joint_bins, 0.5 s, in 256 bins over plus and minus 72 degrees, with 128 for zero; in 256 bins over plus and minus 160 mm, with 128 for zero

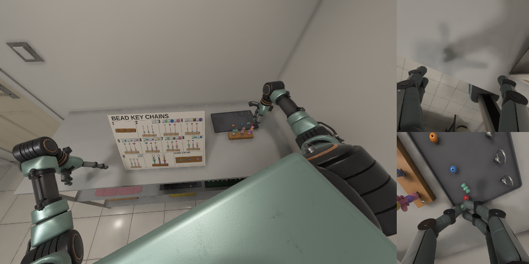R joints 13 53 72 51 -92 29, 444 -596 854, 0 0 -100, 72 -69 0, 1, tips 0 -10 146, 12 10 147, -12 6 146. L joints 23 17 90 17 -113 90, 522 339 876, 0 0 -100, 0 -100 0, 126, tips 0 75 145, 12 -74 147, -12 -74 147. Torso joints 734. Base. Camera 119 -34 1486, 52 -26 -81, -44 -90 0

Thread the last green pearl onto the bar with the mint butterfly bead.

125 126 170 130 106 121 0 128 128 128 128 128 128 128 128 128 128 128 128 128 128 128 255 128 128 128 128 128 128 128 128 128 128 128 128 128
